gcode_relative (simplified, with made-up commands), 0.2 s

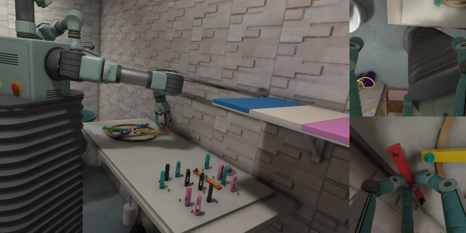R 534 -398 901, 27 -18 -95, 22 97 -12, 17, tips 0 -13 147, 17 11 147, -14 7 146. L 326 53 1166, 0 0 -100, 0 -100 0, 142, tips 0 82 147, 71 -41 147, -71 -41 147. Base. Camera -642 -867 1279, 91 33 -25, 36 -93 10

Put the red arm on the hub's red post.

T1 G91 G1 X-8.8 Y4.0 Z12.9 A-2.1 B2.9 C10.4 S2.3
T1 M100 (thumb) 0.0 1.4 -0.2
T1 M100 (middle) 0.4 1.2 0.5
T2 G91 G1 X0.3 Y0.1 Z-0.1
